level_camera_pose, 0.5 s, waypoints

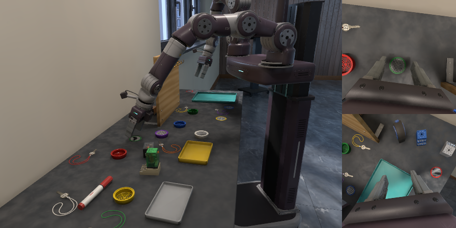R 170 287 1542, -38 91 -17, -39 1 92, 62. L -170 392 927, -41 90 17, 39 0 92, 68. Base. Camera 429, -1 33 94, 100 4 0
R542572635462591483461501592062 L458598482459590517539500592068 B500500500

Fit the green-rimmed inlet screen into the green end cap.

L457603482459590517539500592068
